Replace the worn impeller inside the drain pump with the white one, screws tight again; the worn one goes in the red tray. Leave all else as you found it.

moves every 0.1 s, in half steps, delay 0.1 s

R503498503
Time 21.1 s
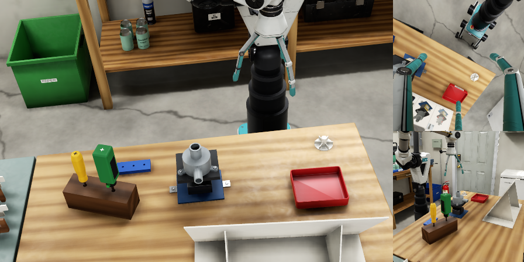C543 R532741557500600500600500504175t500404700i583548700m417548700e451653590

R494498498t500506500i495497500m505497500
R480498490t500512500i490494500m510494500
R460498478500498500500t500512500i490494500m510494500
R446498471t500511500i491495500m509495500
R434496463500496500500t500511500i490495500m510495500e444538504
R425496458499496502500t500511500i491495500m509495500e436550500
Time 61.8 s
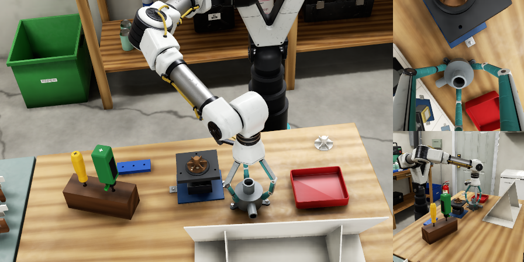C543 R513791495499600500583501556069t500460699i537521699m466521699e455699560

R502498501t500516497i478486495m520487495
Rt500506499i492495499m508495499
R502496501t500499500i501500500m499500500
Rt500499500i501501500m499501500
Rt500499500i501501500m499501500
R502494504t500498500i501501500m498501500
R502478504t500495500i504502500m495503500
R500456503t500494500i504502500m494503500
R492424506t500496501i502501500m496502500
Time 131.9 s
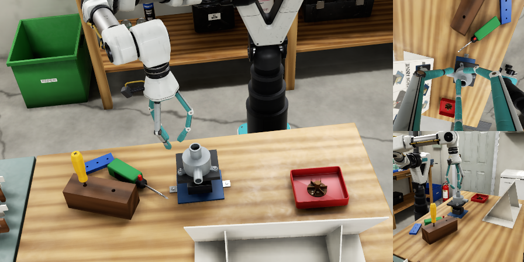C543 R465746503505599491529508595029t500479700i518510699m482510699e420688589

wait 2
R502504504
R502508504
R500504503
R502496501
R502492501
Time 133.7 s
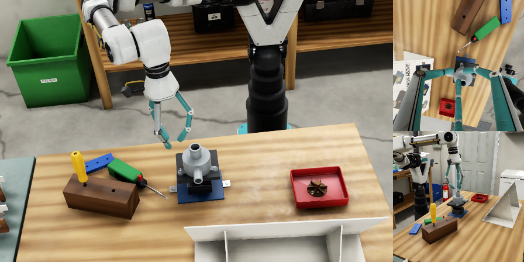C543 R465746504505599491529508595029t500479700i518510699m482510699e420688589

hold
R500504503
R500508503
R500504503
R503496503
R503492503
R503492503
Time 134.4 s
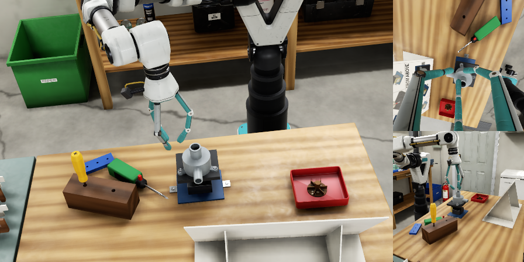C543 R464747504505599491529508595029t500479700i518510699m482510699e420688589

hold
hold
hold
R503504503
R503508503
R503504503e500500500
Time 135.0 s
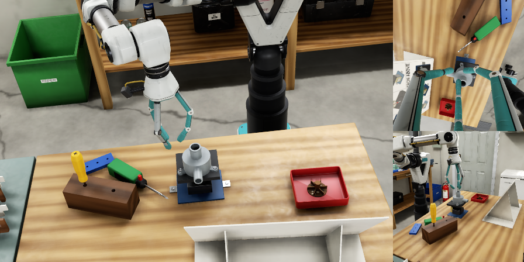C543 R465747504505599490529508595029t500479700i518510699m482510699e420688589

R503496503e503494500
R503490503
hold
hold
hold
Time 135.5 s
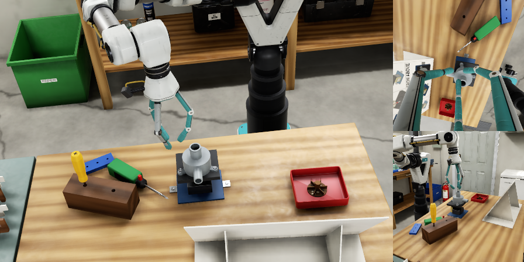C543 R465747504505599491529508595029t500479700i518510699m482510699e421687589

hold
R503490503
R503484503
R503476503
R502474504
R502470504
R502470501
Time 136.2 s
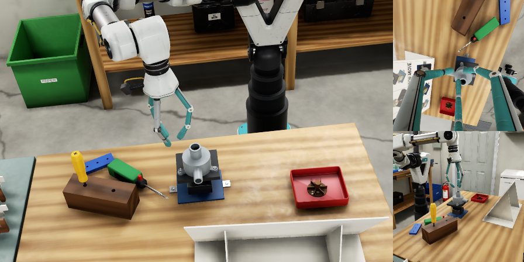C543 R465744504505599490529508595029t500479700i518510699m482510699e421686589

R502476501
hold
hold
R503496503
hold
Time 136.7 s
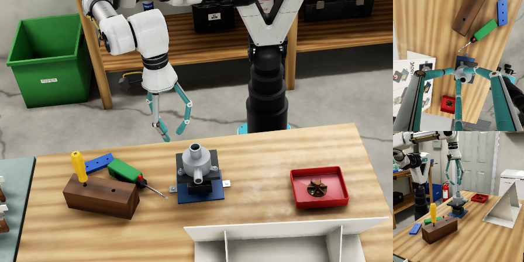C543 R464740504505599491529508595029t500479700i518510699m482510699e422685589

hold
R489502509500502500500t500495500i505503500m495503500
R476508516500506497500t500489500i510506500m490506500
R458514524498508496500t500485500i514508500m487508500
R445518529498512493500t500484500i515508500m486508500
R437522532498512493500t500484500i515508500m485508500
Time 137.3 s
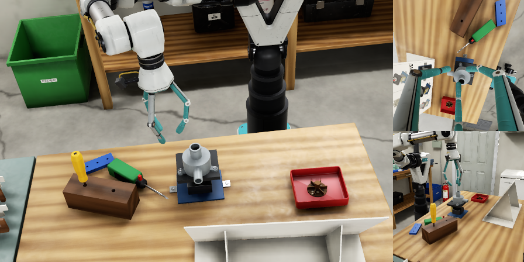C543 R461741505506599490531507595051t500468700i527516699m473516700e419686591

R433526534499514492500t500487500i512507500m488507500
R433532537499514492500
R434536535499516492500
R437544535499516492500
R441550534499516492500
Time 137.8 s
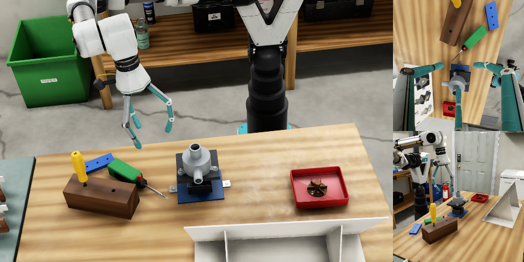C543 R448747512511599488541506591088t500450700i543525699m457525699e409694602

R447560530499516492500
R454564528499514492500
R458568527499514492500e473540546
R459570525499514492500
R462570525498514493500
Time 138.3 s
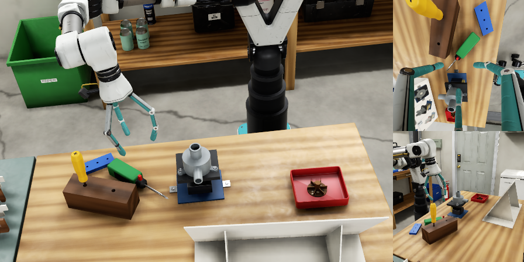C543 R437759517516598487551504586088t500450700i544525699m457525699e402703612

R463568524498514493500
R467564522498514493500
R472556520498512493500
R476546519498510493500
R482534514500508494500
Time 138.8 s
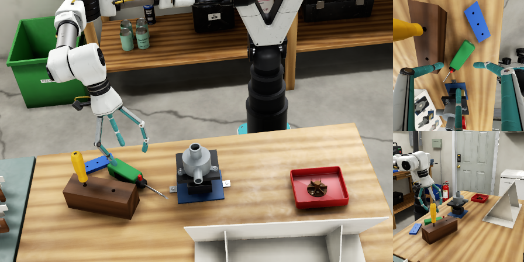C543 R429774522519597484559502580088t500450700i544525699m457525699e398711621

R489520509
hold
hold
hold
R503514503
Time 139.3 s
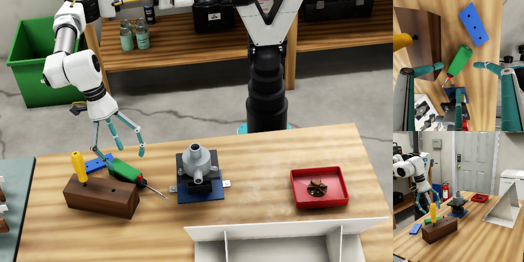C543 R426778523521596483562500578088t500450700i544525699m457525699e397713624

R504532501
R504548501
R506554500
R504554501499498502500
R503552503
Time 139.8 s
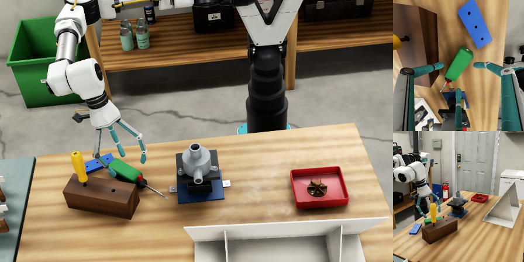C543 R427786523521596483562500578088t500450700i544525699m457525699e397714624

R503544503
R503536503
R503522503
hold
hold
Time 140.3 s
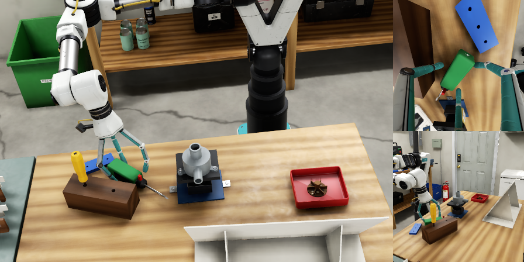C543 R427795523521596483561501579088t500450700i544525699m457525699e397716623

hold
Rt500502499i498499500m502498500
Rt500505499i496497500m504497500
Rt500505500
Rt500505500i496497500m504498500
Rt500505500i496498500m504498500
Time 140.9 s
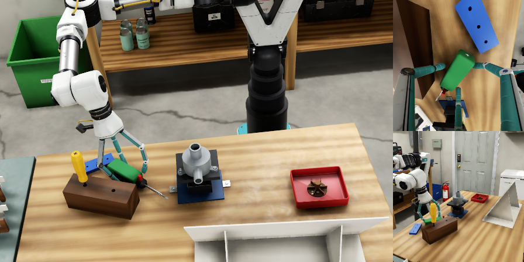C543 R427795523521596483561501579079t500455699i540523699m460523699e397716623

Rt500505500i496498500m504498500
Rt500505500i496498500m504498500
Rt500505500i496498500m504498500
Rt500505500i496498500m504498500
Rt500505500i496498500m504498500
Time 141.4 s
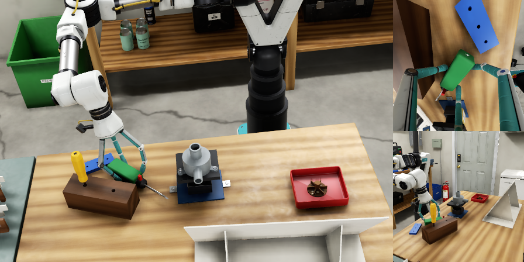C543 R427795523521596483561501579064t500463699i534520699m466520700e397716623

Rt500499500i496498500m504497500
R503498503t500499500i496498500m504497500
Ri496498500m504497500
Ri496498500m505498500
Ri496497500m505498500
Ri496497500m500500499
Ri496497500m499500500
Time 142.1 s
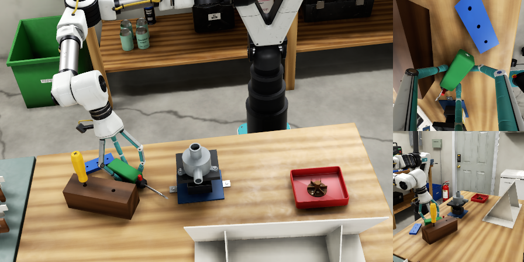C543 R427795523521596483561501579054t500463699i527516700m473516700e397716623

Ri496497500
Ri495497500m499500500
hold
Ri495496499
Ri494496499
hold
hold
Ri495495499
Ri495495499
Ri495495499
Ri495496499
hold
Ri494495499
hold
hold
Ri494495499
hold
hold
Ri493495499
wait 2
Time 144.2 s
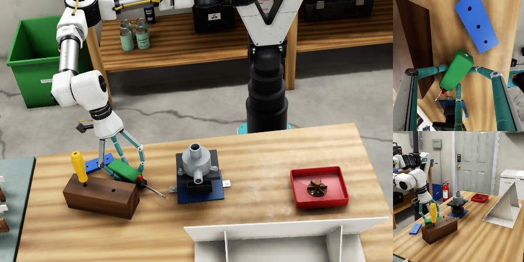C543 R427795523521596483561501579051t500462700i521514701m472516699e397716623

Ri493494498
hold
Rt500501500i493494498
hold
hold
Rt500501500
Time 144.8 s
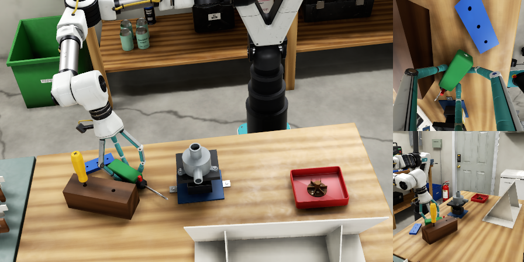C543 R427795523521596483561501579051t500461700i520513701m472516699e397716623

Ri493494499
hold
Rt500501500
Ri492493498
hold
Ri492493498
Rt500501499i492493498
hold
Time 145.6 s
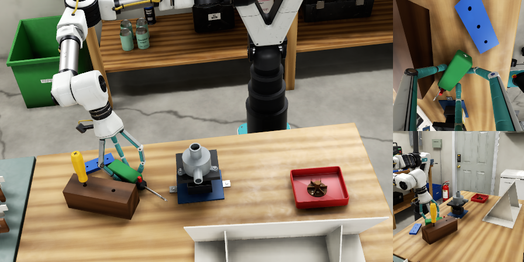C543 R427795523521596483561501579050t500460700i517512701m472516699e397716623

R502496501t500501500i492493498
R502488501t500501500i492494498
R502478501i492493498
R503462503t500501500i492493498
R503448503t500501500i493494498
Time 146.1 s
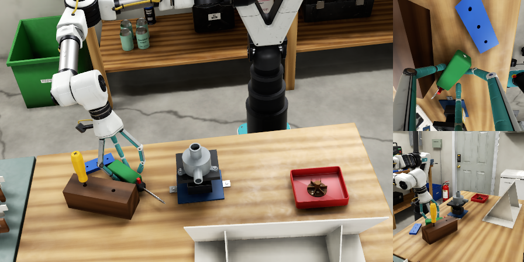C543 R427794523521596483561501579048t500457700i513510701m472516699e397716623

R503430503t500501499i493494498e499488502
R503420503t500501499i493494498e500484500
R503412503t500501499e503482500
R503414503t500501500i494494499e504482498
R503424503t500516498i482487491m518490495
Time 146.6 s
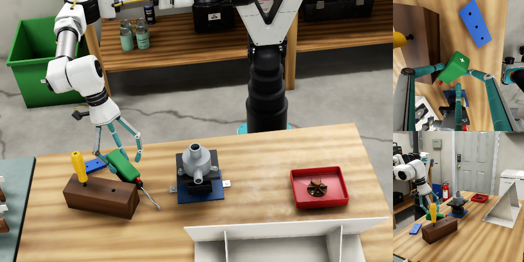C543 R427781523521596483562501579046t500453699i507506701m472516699e397714624

R502438501t500532493i466478479m536479486
R500460503t500544488i457471467m545474478
Ri466470472m533482483
Rt500543488i464467471m536481482
R503494503t500542488
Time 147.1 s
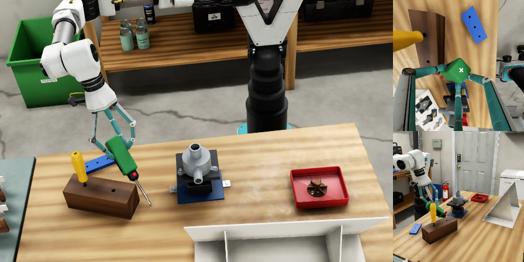C543 R427770523521596483562501579031t500459698i494508696m487506694e397711623

hold
hold
hold
R507490498
R512482492500500503500
R517474483503500505500
